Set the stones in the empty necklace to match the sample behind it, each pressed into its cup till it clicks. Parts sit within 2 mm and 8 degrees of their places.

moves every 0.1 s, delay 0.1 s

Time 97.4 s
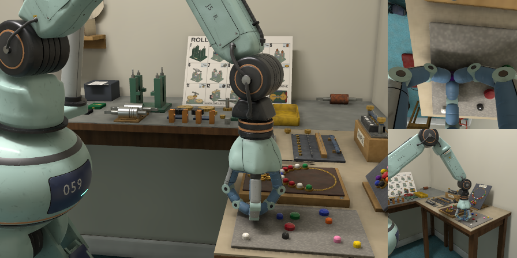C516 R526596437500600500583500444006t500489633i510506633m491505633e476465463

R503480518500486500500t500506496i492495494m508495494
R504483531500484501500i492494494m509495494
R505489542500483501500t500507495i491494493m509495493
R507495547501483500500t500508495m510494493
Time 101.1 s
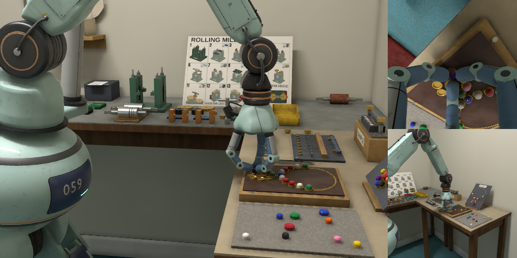C516 R532592484500600500599500514015t500484633i514508633m487508633e478460486

R500490492500498500500
R502493482500497500500
R504497469500497500500
R505499458500496500500
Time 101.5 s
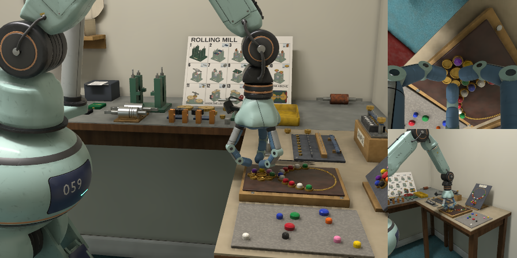C516 R532589477500600500599500517019t500482632i516509633m485509633e476459483

R505500452500496500500
R505500450500496500500i499500500
R505501450500496500500
R506503451500496500500
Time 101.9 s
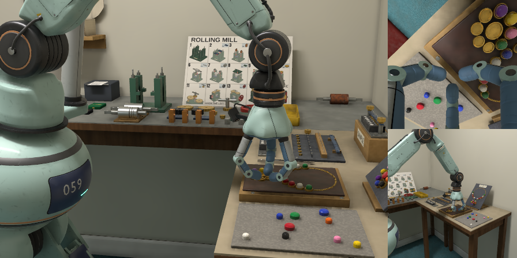C516 R535589455500600500597500523019t500482632i515509633m485509633e477462473

R505509455499497500500
R504514462499497500500
R503515473
R502513484500498500500
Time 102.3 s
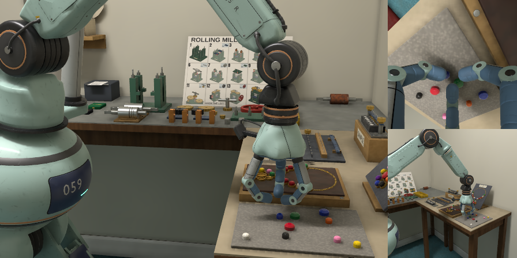C516 R537594438500600500596500528019t500482632i515509632m485509633e480470464

R501508493
hold
hold
hold
R501505500t500505500i496497500m505497500
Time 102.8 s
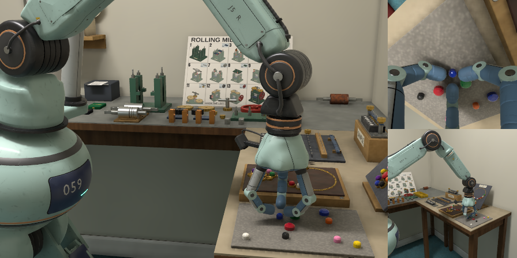C516 R537596437500600500596500529019t500482632i515509632m485509633e481471463

R501509500
R500507500t500505500i496497500m505497500
R500502500t500504500i496497500m505497500
Rt500504500i496497500m505497500
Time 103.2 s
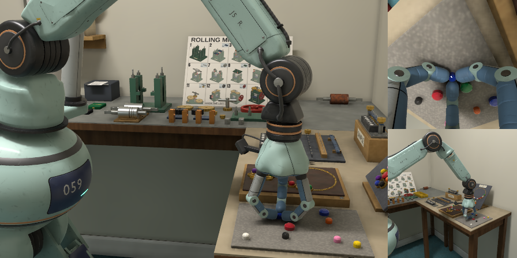C516 R537598437500600500596500529009t500488633i511506633m490506633e482473463

Rt500502498i496498497m504498497
Rt500502497i495497496m505497495
R500500500
R500495500t500503498i496498497
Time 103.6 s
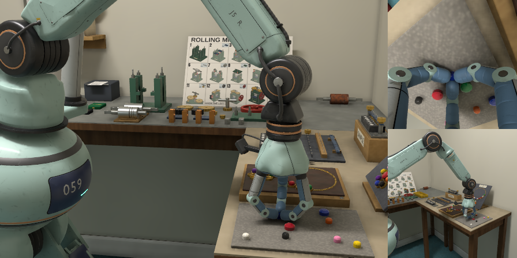C516 R537598437500600500596500529006t500488632i510505632m491505633e482473463

R500488501500499500500
R498482508500493500500t500505497i495497496m505497496
R497480517500486500500
R495483529500483500500i494496495m506496495
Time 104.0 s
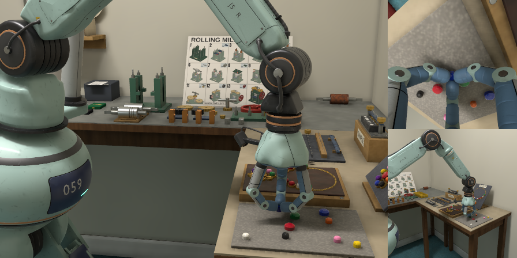C516 R537592439500600500593500536006t500488632i509505632m491505632e479468466

R494489539500483500500t500506496i493496494m507495494
R493495544500483500500
R492498545500482500500t500507495i492495493m508495493
R491500546500481501500t500508495i491494493m509494493
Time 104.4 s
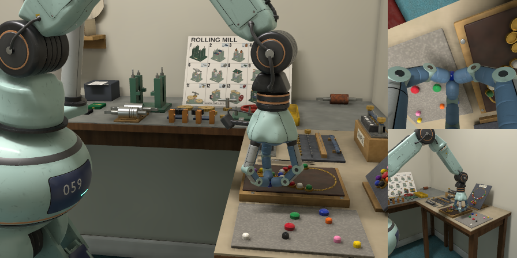C516 R534588456500600500581500559006t500488632i509505632m491505632e476461475

R492500546501482501500
R493502541501484500500t500509494i490493491m510493491
R494503536500485500500
R496506525500487500500t500510493i488492490m511492490
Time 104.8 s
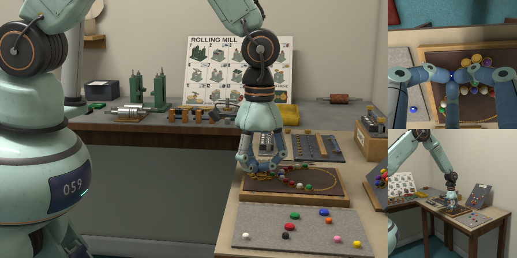C516 R530589475500600500562500578006t500488632i509505632m491505632e475458483

R498507514501490500500
R498505507501494500500t500511492i487492489m513492489
hold
Rt500512491i486491487m514491487
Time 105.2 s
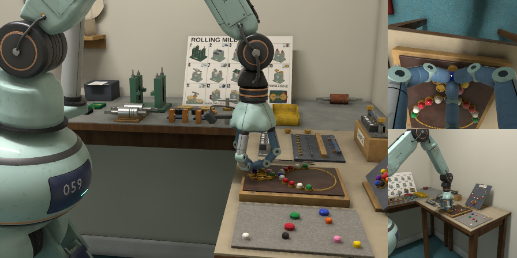C516 R529591481500600500551500586006t500488632i509505632m491505632e476458485

hold
Ri485490486m515490486
R501504499t500513490
R501508500i484489485m516489485
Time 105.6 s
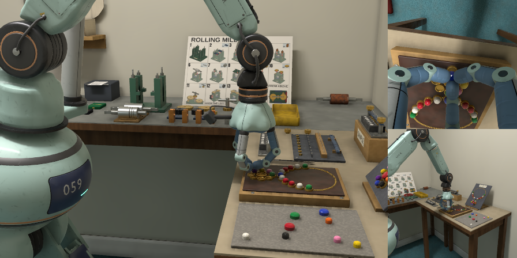C516 R529591481500600500552500586006t500488632i509505632m491505632e477459484

R501509500
R501508500
R500508500
R500510500
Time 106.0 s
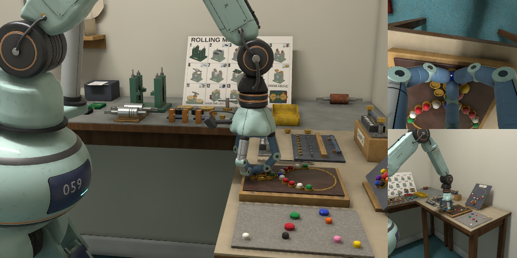C516 R529594481501600500552500586006t500488632i510505632m491505632e478460484

R500510499i483490484m517490484
R500509499
R500503500
R500497500
R500496500
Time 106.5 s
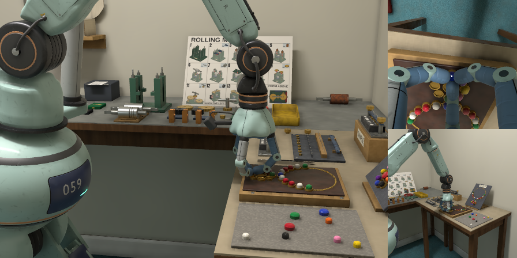C516 R529594481500600500552500586006t500488631i510506631m491505632e478460484

hold
hold
R501498500t500507495i491494492m510494492
R501499500t500500499i499500500m501500500
R500498500t500498500i502501500m498501500
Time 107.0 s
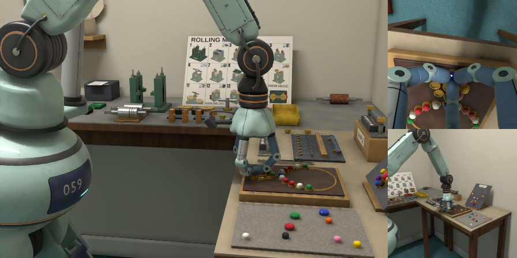C516 R529594481500600500552500586006t500488632i510505632m492505632e478460484

R500496499t500496500i504502500m496502500
R500493500t500495500i505503500m495503500
R500490499m495503500
R501491491t500498500
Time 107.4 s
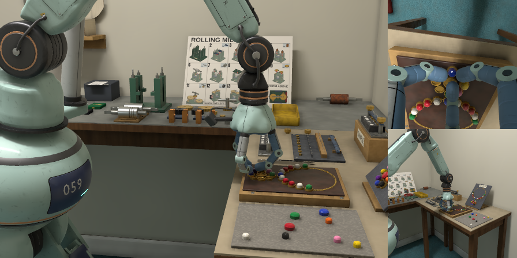C516 R530591481500600500552500586016t500483632i514508632m487508632e476458484

R502493480500499500500
R503496467
R505499456500499500500
R505501450
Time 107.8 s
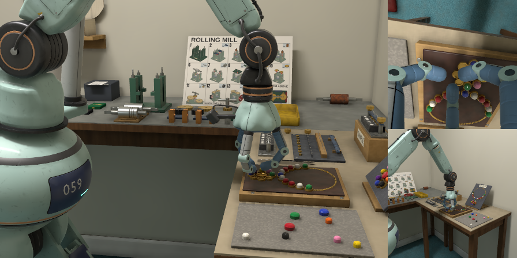C516 R531589467500600500550500586019t500482632i515509632m485509632e476459478

R505500447500499500500
R506499446
R506500446499499500500
R505501446499498500500
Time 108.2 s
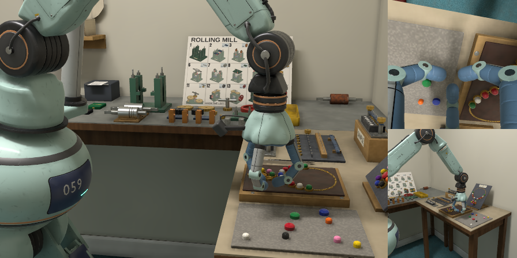C516 R534589443500600500549500587019t500482632i515509632m485509632e477464467

R505503448
R505509452
R505514459499499500500
R503515471
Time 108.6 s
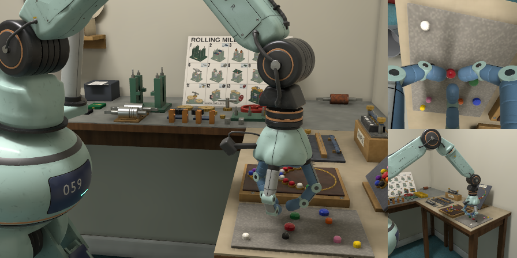C516 R536592423500600500547500588019t500482632i515509632m485509632e479473457

R502513483
R501507493
R501502498
R500501500500500500500
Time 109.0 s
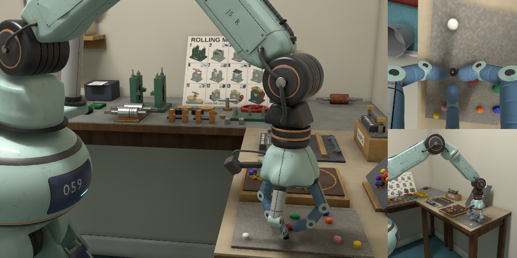C516 R537596418500600500547500588019t500482632i515509632m485509632e481477454

hold
Rt500505500i496498500m504498500
R499505501
R499510502i496498500m504497500
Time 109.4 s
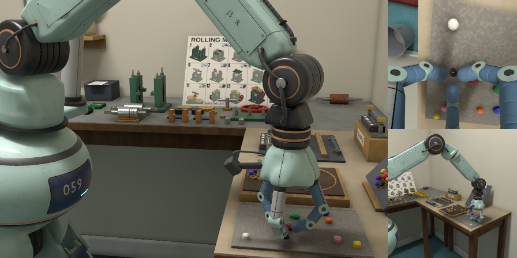C516 R537597418500600500547500588012t500486632i512507633m488508632e481477454

R500508501t500504500i496497500m504497500
Ri496497500m504497500
Rt500499501i499500500m500499500
Rt500502498i496497496m504497496
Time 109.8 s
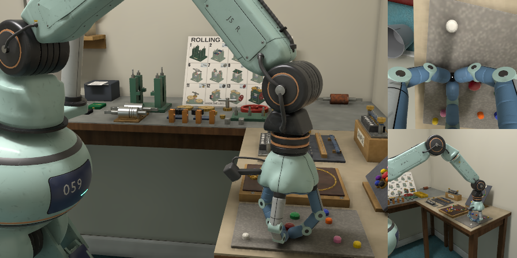C516 R537598418500600500547500588008t500488633i510506633m490506633e481478454

hold
R500500500t500504498i495497497m505498497
R500495500m505498498
R500488502500499500500t500504498m506497497
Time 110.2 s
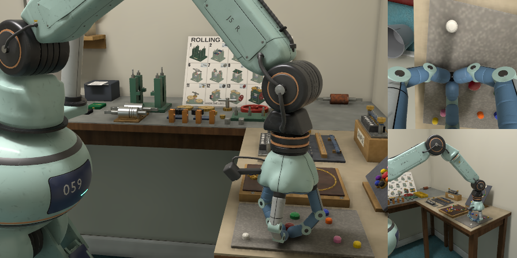C516 R537598418500600500547500588006t500488632i509505632m491505632e481478454

R499482509500494500500t500505497i494497496
R498480518500489500500i493497495m507496495
R497483530500486500500
R496488540500486500500t500506496i492496494m508495494
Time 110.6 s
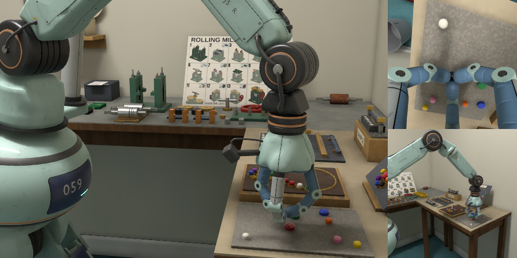C516 R536590426500600500534500594006t500488632i509505632m491505632e478470459

R496493547500485500500t500507495i491495493m509494493
R495498550500484500500
R495500550501485501500t500508494i490495492m510494492
R495500550501485501500i489494492m511493491
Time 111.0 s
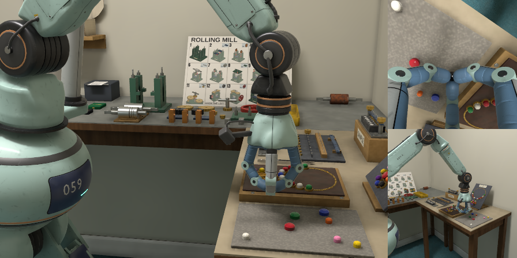C516 R533588447500600499512501599006t500488632i509505632m491505632e476463470

R495500550501484500500
R495501548500485500500t500510493i488493491m512492490
R495502544500487500500
R496504538501488500500t500511492i487493489m514492489
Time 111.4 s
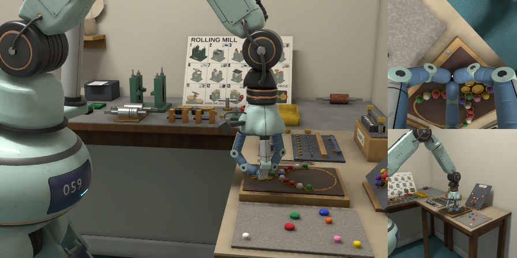C516 R531589469500600499489501599006t500488632i509505633m491505632e476459479

R498506527501489500500
R499507516501491500500t500512491i485492488m515491487
R499505507501495500500
Ri484491486m516490486
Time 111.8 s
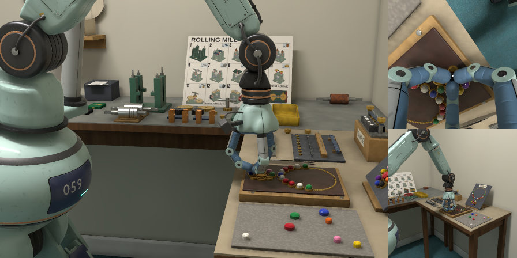C516 R530591477500600500476500597006t500489632i509505633m491506633e477459483

R500500500500500500500t500513490m517489485
Ri483491485
Rt500514489i482490485m518489484
hold
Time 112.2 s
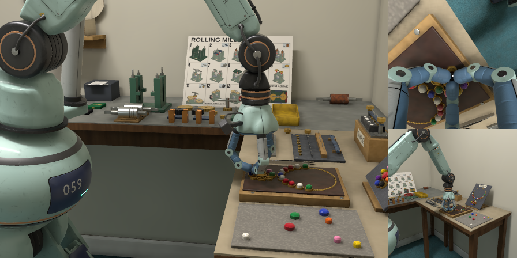C516 R530591477500600500476500597006t500489633i509505633m491505633e477459483

R500503499
R500507499
R500508499i482490483m518489483
R500508500
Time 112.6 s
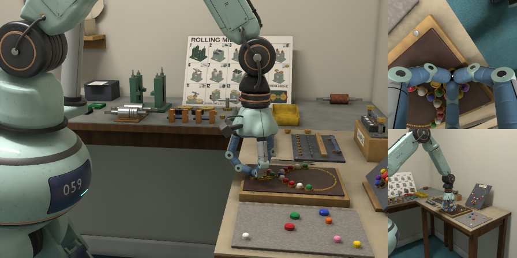C516 R530593477500600500476500597006t500489633i509505633m491506633e478460482

R500508500
R500511500
hold
hold
R500503500
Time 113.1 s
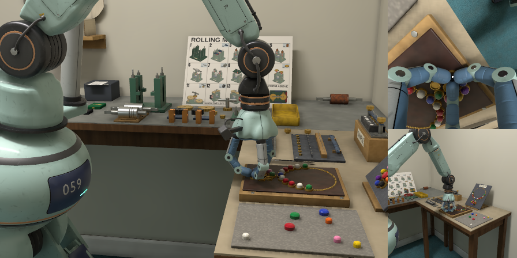C516 R530594477501600500476500597006t500489632i509506632m491506632e478461482

R500498500
R500497500
hold
hold
